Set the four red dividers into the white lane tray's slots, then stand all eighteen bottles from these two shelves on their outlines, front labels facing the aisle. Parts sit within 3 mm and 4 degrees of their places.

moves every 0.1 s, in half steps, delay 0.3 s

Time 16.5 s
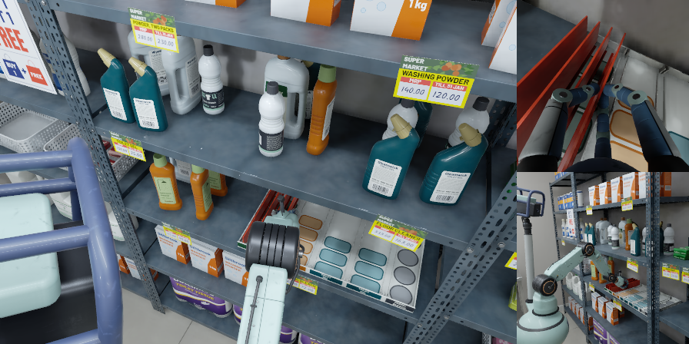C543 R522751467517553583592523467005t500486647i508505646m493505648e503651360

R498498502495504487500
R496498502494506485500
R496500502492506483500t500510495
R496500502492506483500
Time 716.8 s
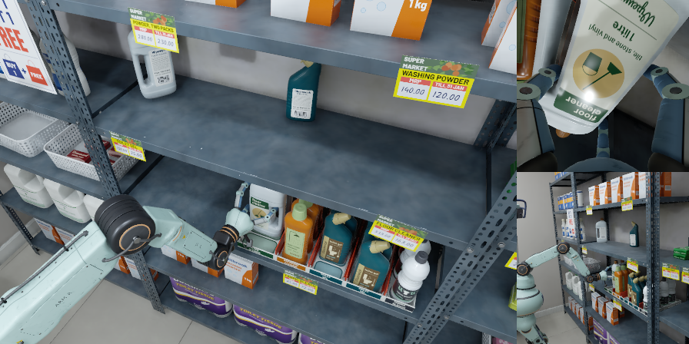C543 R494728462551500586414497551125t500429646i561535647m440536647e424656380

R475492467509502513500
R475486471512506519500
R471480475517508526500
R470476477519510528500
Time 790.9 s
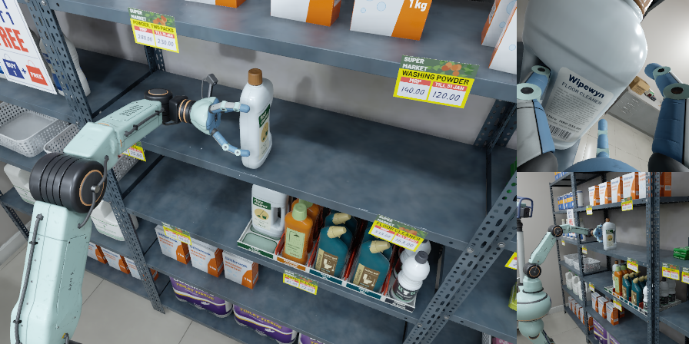C543 R491632439595499469469496405135t500419645i564537647m437536647e407621377

Rt500503501
Rt500503501
R500500500t500504501
hold
R502500500
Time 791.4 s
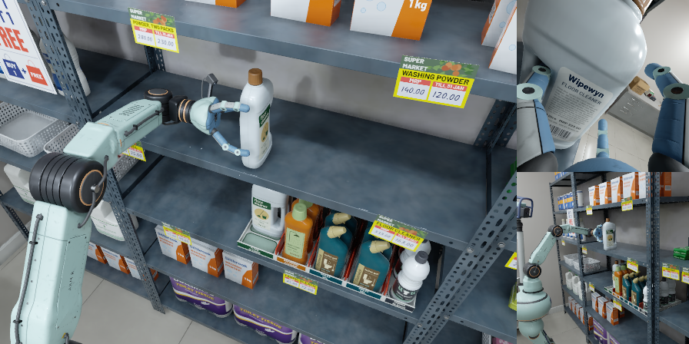C543 R491631440595499469469496405135t500420646i564537647m437536647e407621377

hold
hold
hold
hold
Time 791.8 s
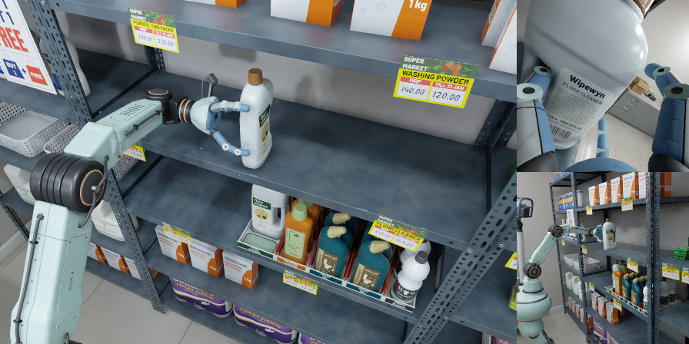C543 R491632440595499469469496405133t500422647i564537647m437536647e407621377

hold
R487500507
R474500515
R462500518
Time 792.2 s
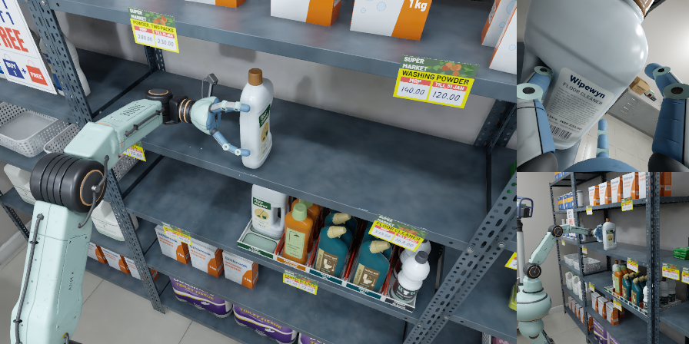C543 R491632440595499469469496405133t500422647i564537647m437536647e407621377

R456500515t500501500
R459502510498498504500t500504500
R463506504493494509500
R471514493490488515500
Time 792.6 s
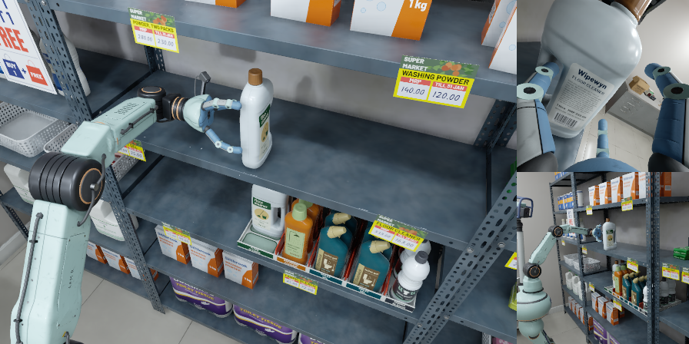C543 R485632443595499469469496405132t500424647i564537647m437536647e406622379

R480522478488482517500
R492532459489474513500i499500500
R500542448493466511500
R506546442493464509500
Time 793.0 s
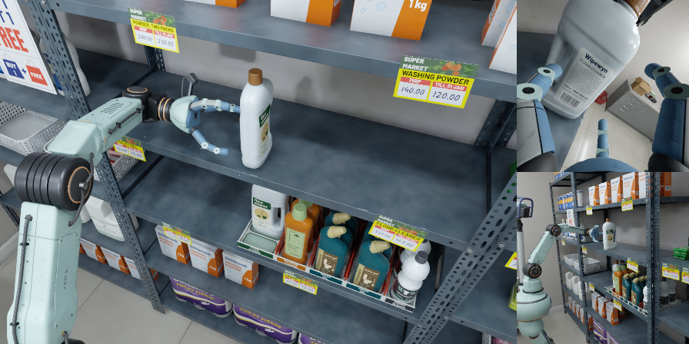C543 R478634443597505475476489404130t500428647i564537647m437536647e402619376

R511548441493464507500
R512548443493466507500
R512546443491466507500
R512546445489464507500
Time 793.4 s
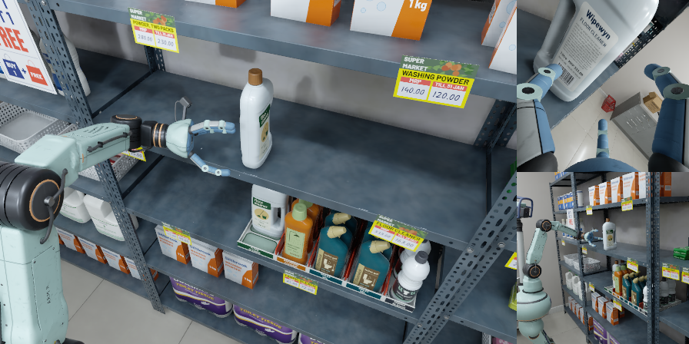C543 R478644432599511500502481402129t500428647i563537647m437536647e399608356

R513548451489466507500
R517550460487468507500
R521554470483466506500
R526558481483468506500
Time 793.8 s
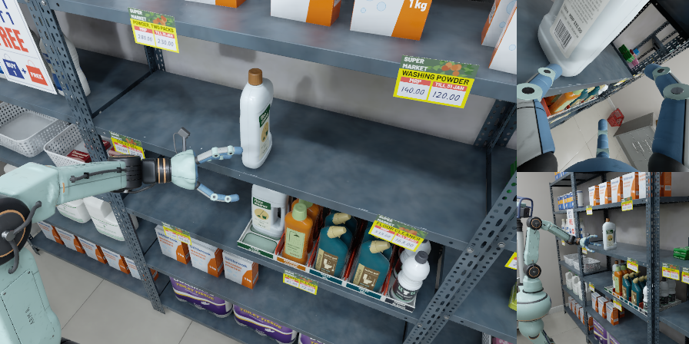C543 R480654421595516526529474408129t500428647i563537647m437536647e396602336

R527562489485470504500
R527558495488472503500
R526554497488474503500
R525552497488474503500
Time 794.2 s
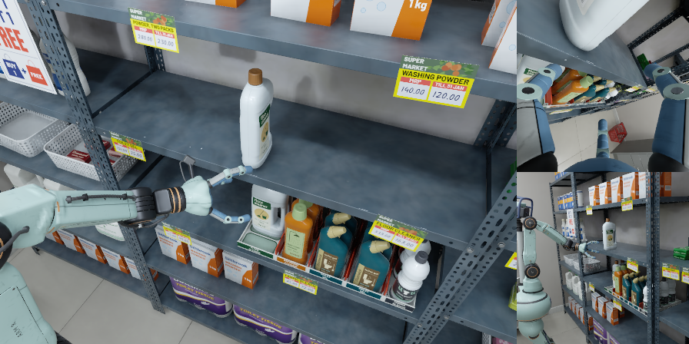C543 R485667416586524546551466421129t500428647i563537647m437536647e394600328

R522550498488476501500
R523552496488474499500
R523558494488472499500
R519566492488470499500
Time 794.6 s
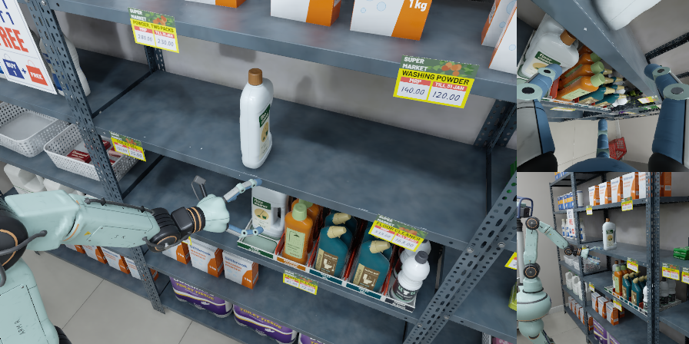C543 R490680415575530559566460437129t500428647i563537647m437536647e398601333

R517574488486468498500
R516578486486466498500
R514582481486464496500
R512582481486464496500
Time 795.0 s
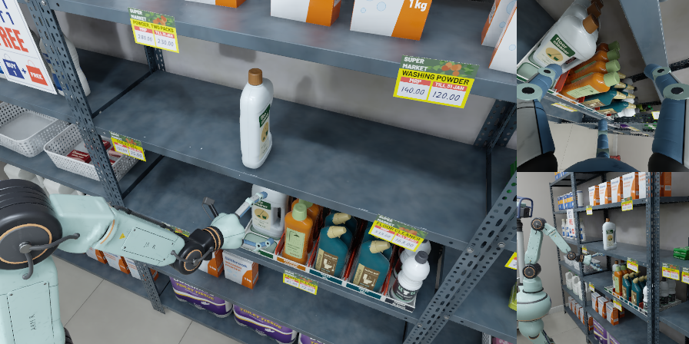C543 R494694413562536570577454456129t500428647i563537647m437536647e408604339

R512580481488466497500
R512580481489466495500
R514582481487464493500
R512578481489466495500
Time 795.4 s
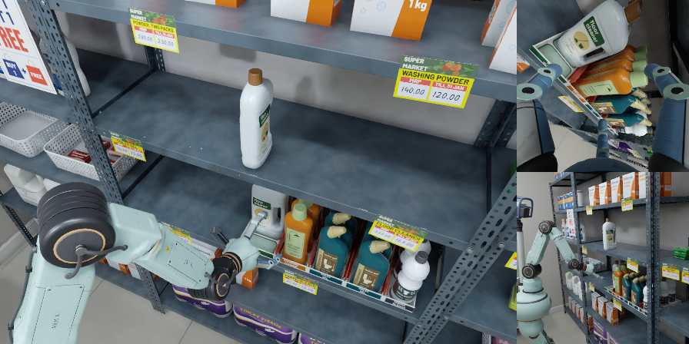C543 R497712410542543580584449483129t500428647i563537647m437536647e426610344

R512572483489470495500
R509554487492476495500
R505538490494482495500
R502518496
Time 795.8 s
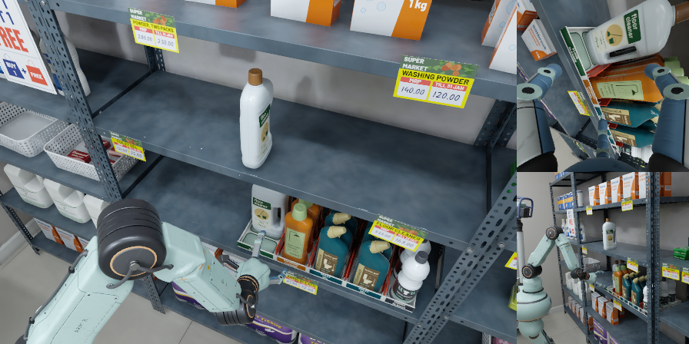C543 R499730405523549584583445509129t500428647i563537647m437536647e444621345

R500504500
hold
hold
hold
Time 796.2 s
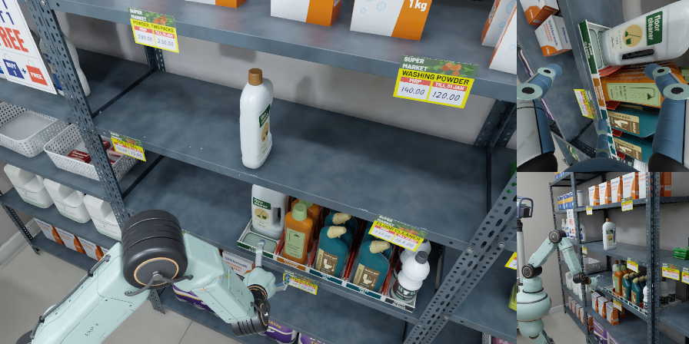C543 R500737404515551585580443520129t500428647i563537647m437536647e452627344

B500498500
B500495500
B499491500
B498488500
B498484500
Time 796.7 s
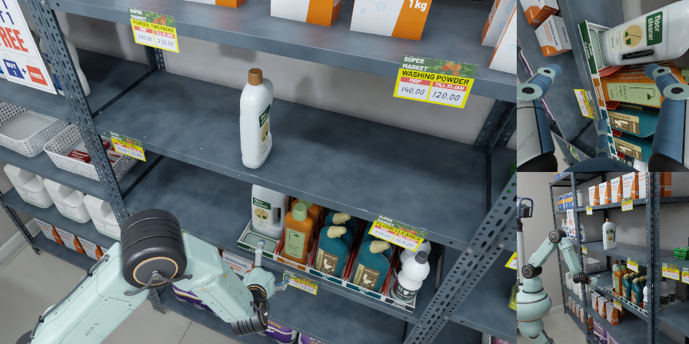C543 R500736404516551585580443520129t500428647i563537647m437536647e452627344

B498481500
B497478500
B497475500
B497473500
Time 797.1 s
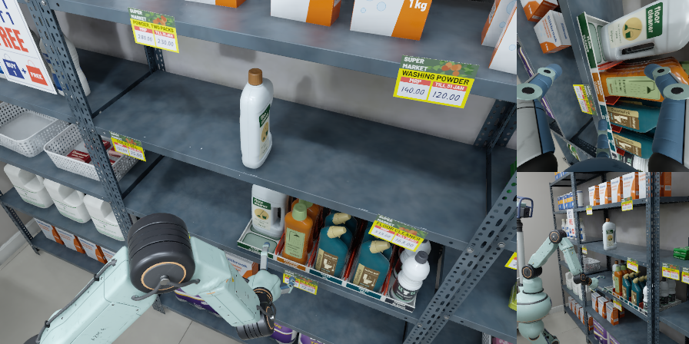C543 R504736401516551585580443520129t500428647i563537647m437536647e457627342

B497471500
B496468500
B496467500
B496465500
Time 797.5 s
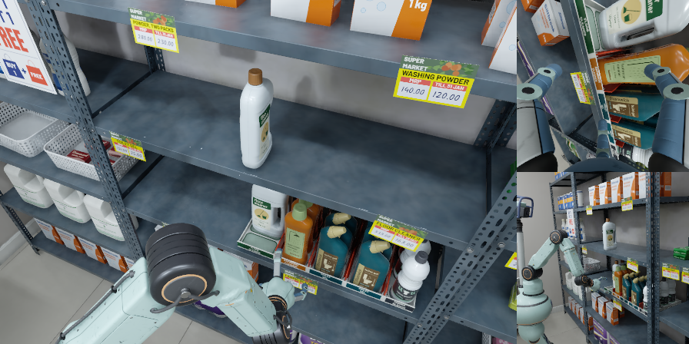C543 R514736396516551585580443520129t500428647i563537647m437536647e466627336

B496463500
B495462500
B495462500
B495462501
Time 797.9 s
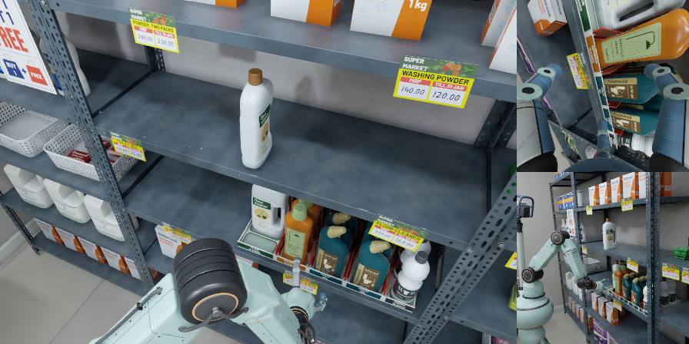C543 R526736388516551585580443520129t500428647i563537647m437536647e478627328

B496462501
B496462500
B495463500
B495465500
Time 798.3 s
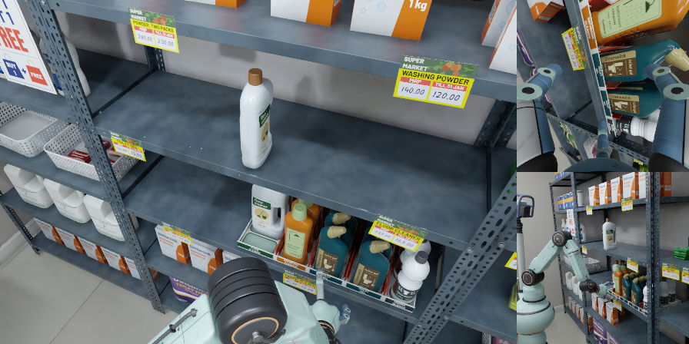C543 R541736379515551585580443520129t500428647i563537647m437536647e493627320

B496466500
R500500500 B496467500
B496469500
B497472500
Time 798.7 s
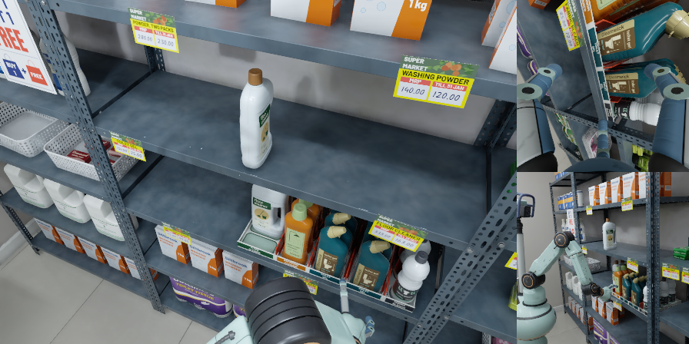C543 R555736371515551585580443520129t500428647i563537647m437536647e507627311

B497474500
B497477500
B498480500
B498483500
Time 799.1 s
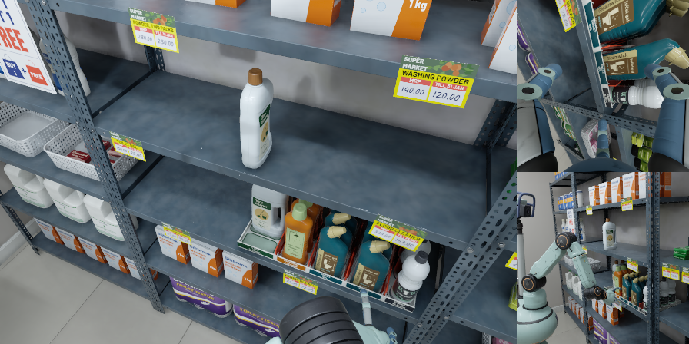C543 R567736363515551585580443520129t500428647i563537647m437536647e519627304

B498486500
B499489500
B499493500
B500497500
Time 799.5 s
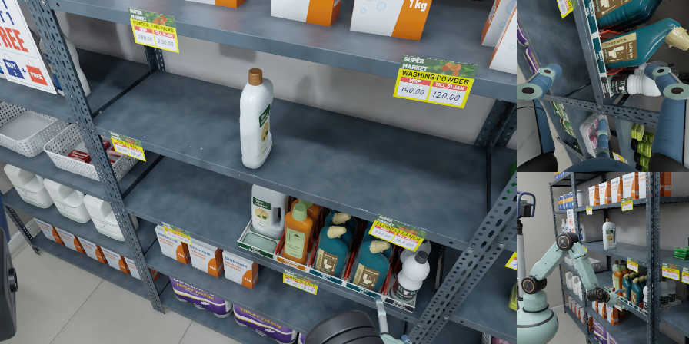C543 R575736359515551585580443520129t500428647i563537647m437536647e527627299

hold
hold
hold
hold
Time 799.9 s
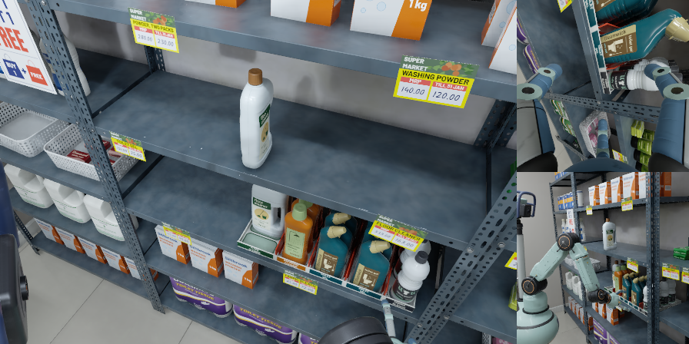C543 R578736357515551585580443520129t500428647i563537647m437536647e530627298

R508504515t500492500i506503500m494504500
R516510534t500490500i508504500m492505500
R524514553
R529518564
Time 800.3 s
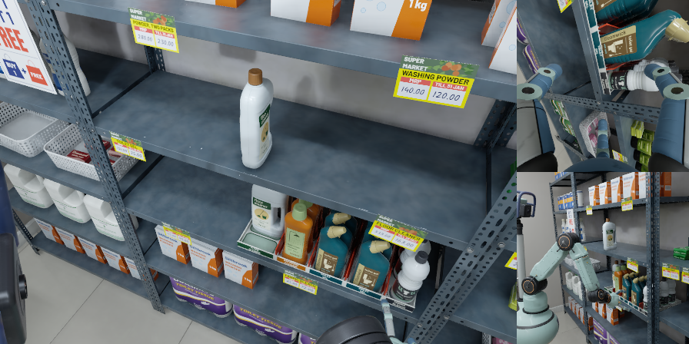C543 R578736357515551585580443520129t500428647i563537647m437536647e530627298

R531518566
R529518562
R523514547
R515508532
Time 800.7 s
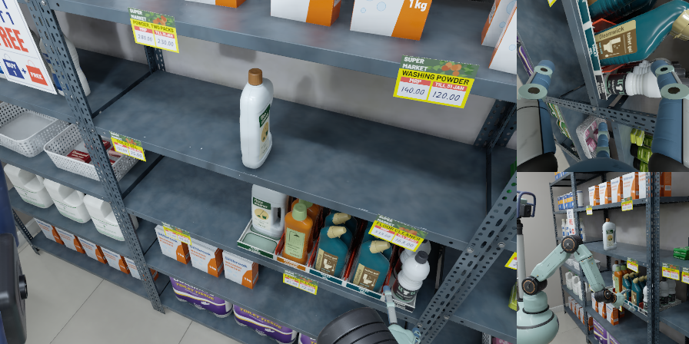C543 R583739368515551585580443520142t500418647i571541646m429541646e532632303

R508504515
hold
hold
hold
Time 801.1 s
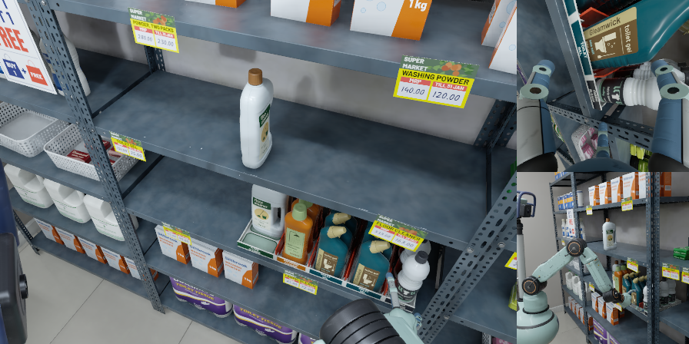C543 R588742379515551585580443520142t500418647i571541646m429541646e535638309

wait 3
R505500513
R511500527
R516500534
R517500532
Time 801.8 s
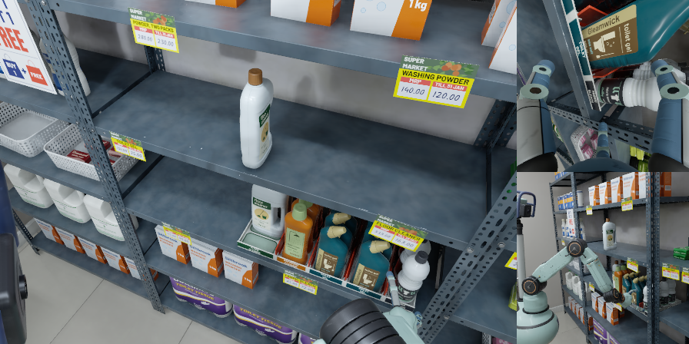C543 R589742379516551585580443520142t500418647i571541646m429541646e535638309

R515498530
R515500530
R517500532
R517500532500500500500
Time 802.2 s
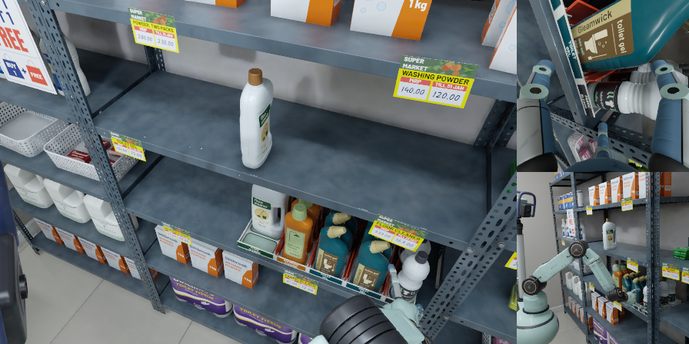C543 R592742386515551585580443520142t500418647i571541647m429541646e535641312

R515500530
R511500525
R506498515
hold
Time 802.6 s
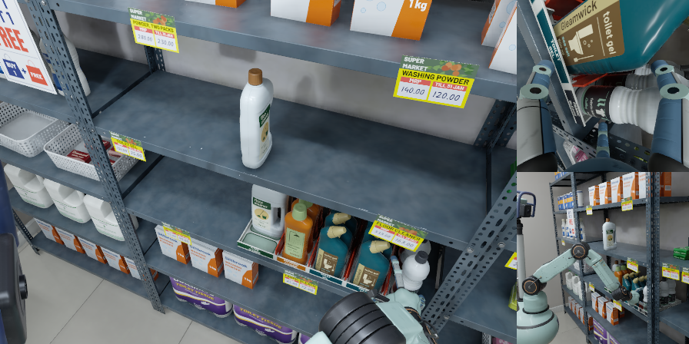C543 R595742392515551585580443520142t500418647i571541647m429541646e536644315

hold
hold
hold
hold
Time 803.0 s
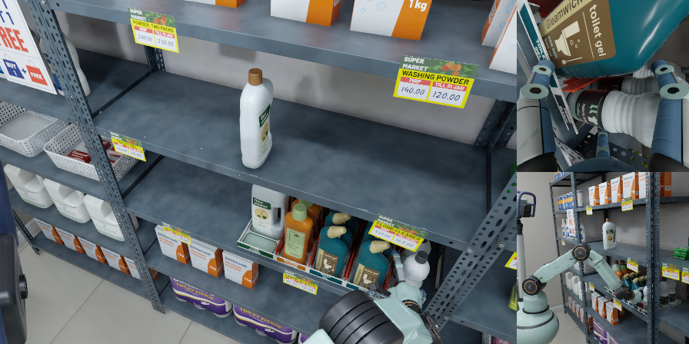C543 R597742396515551584580443520142t500418647i571541647m429541646e536646317

hold
R496500502
R492500503
R492500503
R494500501
R496500502m502498501
hold
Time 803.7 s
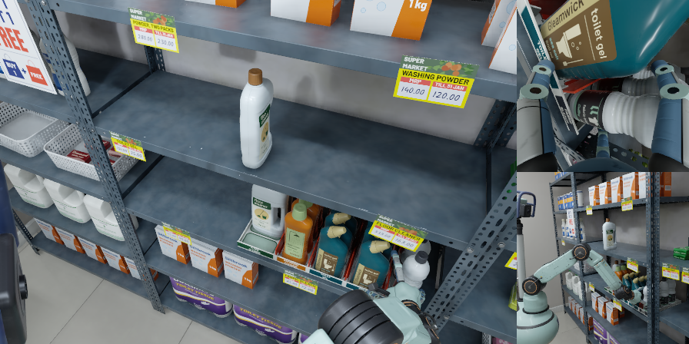C543 R596742396516551585580443520142t500418647i571541647m428542646e536645317

Rm503497502
R500500500m504496502
R504500498
R510500497m504496502
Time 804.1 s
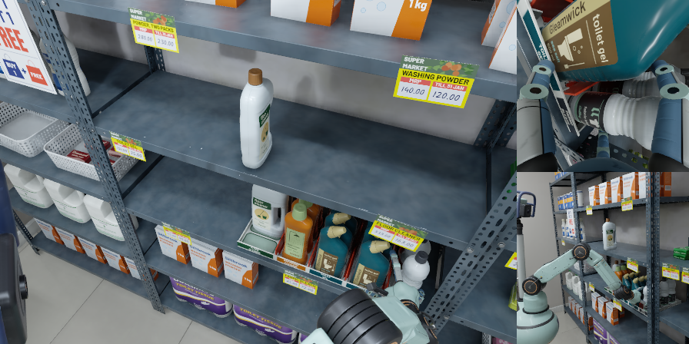C543 R596742396516551585580443520142t500418647i571541647m427543645e536645317

R508500497m503497502
Rm501500500
Rm499502499
Rm498502499
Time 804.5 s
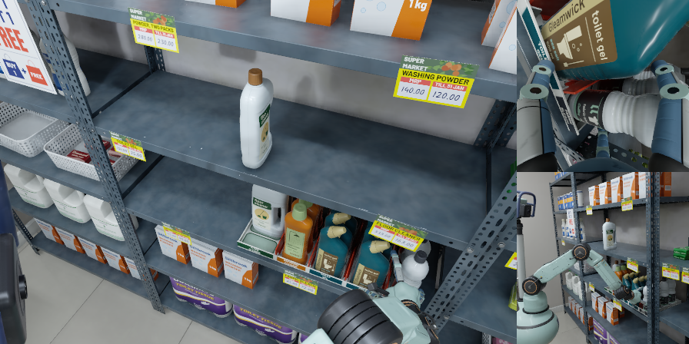C543 R597742396515551585580443520142t500418647i571541647m430540647e536645317

hold
hold
R492500483
R482500464
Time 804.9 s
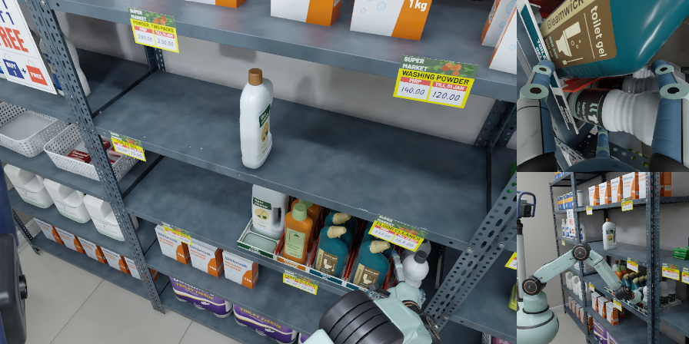C543 R597742396515551585580443520142t500418647i571541647m430540647e536646317

R477498453
R473500449
R471500449500498498500
R473500453498496496500
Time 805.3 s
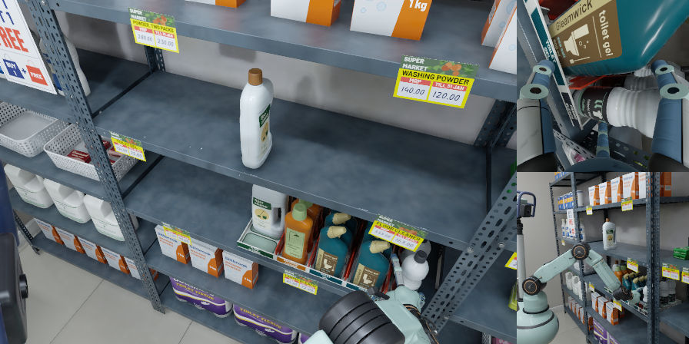C543 R595742392516551585580443520142t500418647i571541647m429541647e536644315

R472500463499492490500
R471500475500490482500
R463498486499486476500
R455498491497482470500
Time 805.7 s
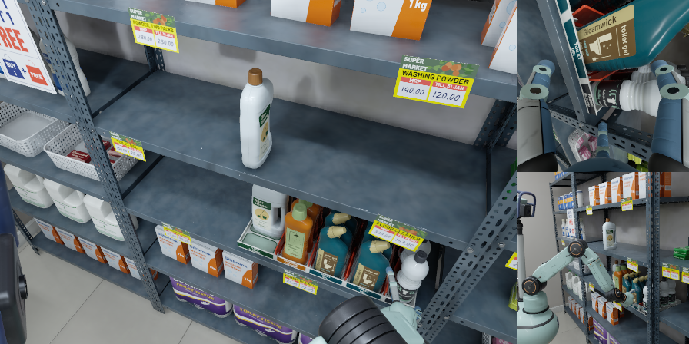C543 R589742382515551585579442520142t500418647i571541647m429541647e535638310

R448498500500482468500
R445496508500482468500
R444494518500482468500
R441496526500482468500
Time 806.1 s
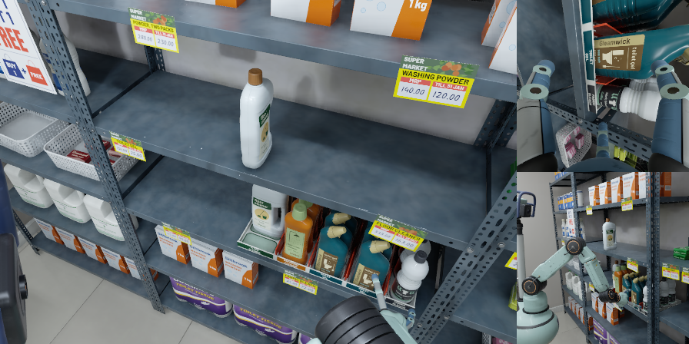C543 R580742377516549586564429529142t500418647i571541647m429541647e532635309

R438496531498484468500
R436494533498484468500
R434494533500482466500
R434494533500484468500
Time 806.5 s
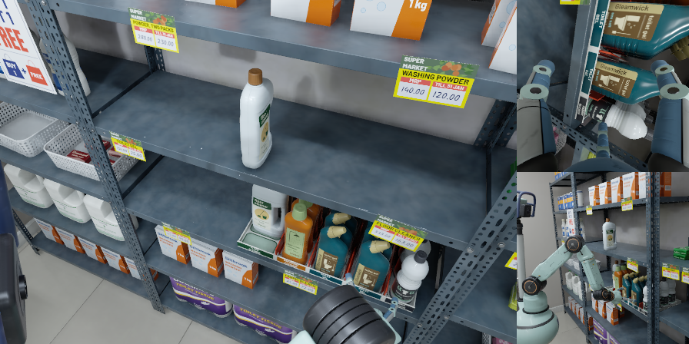C543 R568741381515545588540416536142t500418647i571541647m429541647e528633313

R434494535500484468500
R434494535500484466500
R434496535500486466500
R432494535500486466500
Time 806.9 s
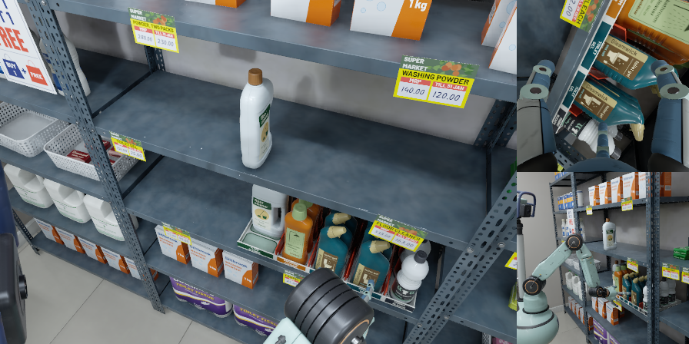C543 R553739388516542589513410541142t500418647i571541647m429541647e521631319

R432494535498486466500
R434494535498486468500
R432494537500486466500
R432494537500486466500
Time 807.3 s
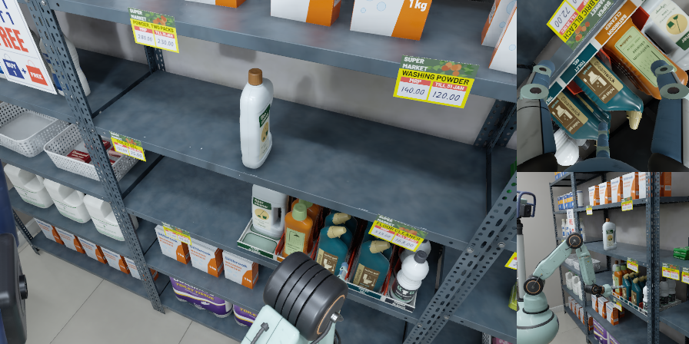C543 R538738396516538591485410541142t500418647i571541647m429541647e513630326

R432496535500486466500
R434496535498486466500
R434494535498488466500
R434494535500488466500
